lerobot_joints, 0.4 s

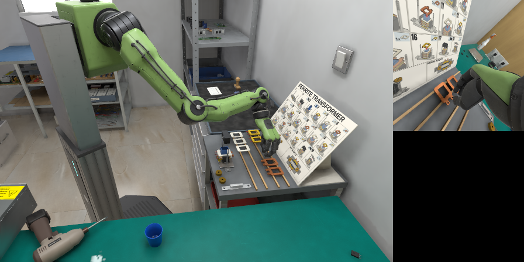R joints 17 39 71 -100 88, 415 -557 914, -11 3 -99, -27 -96 0, 7, tips 16 37 123, 23 59 125, 6 59 124, -10 40 65. Torso joints 821. Base. Camera -315 -951 1519, 56 63 -54, 74 -67 -1
{"j1.pos": 17.2, "j2.pos": 39.1, "j3.pos": 71.5, "j4.pos": -100.2, "j5.pos": 87.8, "grip.pos": 8, "thumb_x.pos": 15.6, "thumb_y.pos": 36.6, "thumb_z.pos": 122.9, "index_x.pos": 23.1, "index_y.pos": 58.7, "index_z.pos": 124.7, "middle_x.pos": 6.4, "middle_y.pos": 59.1, "middle_z.pos": 124.3, "ring_x.pos": -9.9, "ring_y.pos": 40.0, "ring_z.pos": 64.9, "t1.pos": 820.6, "forward.pos": 0.0, "left.pos": 0.0, "turn_left.pos": 0.0}

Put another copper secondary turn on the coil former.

{"j1.pos": 24.4, "j2.pos": 41.7, "j3.pos": 51.1, "j4.pos": -92.6, "j5.pos": 98.8, "grip.pos": 15, "thumb_x.pos": 14.7, "thumb_y.pos": 32.1, "thumb_z.pos": 124.5, "index_x.pos": 24.1, "index_y.pos": 62.1, "index_z.pos": 125.3, "middle_x.pos": 6.3, "middle_y.pos": 61.6, "middle_z.pos": 125.0, "ring_x.pos": -9.9, "ring_y.pos": 40.2, "ring_z.pos": 66.2, "t1.pos": 820.6, "forward.pos": 0.0, "left.pos": 0.0, "turn_left.pos": 0.0}
